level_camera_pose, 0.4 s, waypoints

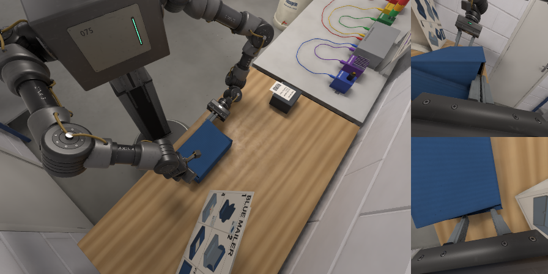R -90 843 245, 13 98 16, 77 0 -64, 50. L -13 843 482, -65 6 -75, -75 -17 64, 2. Base. Camera 927, -1 90 44, 100 2 0
R478711311513598516577500436050 L497711370435506425425483564002 B500500500

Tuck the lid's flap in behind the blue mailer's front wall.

R482698315517597517576498435040 L497711371434507425425482564000
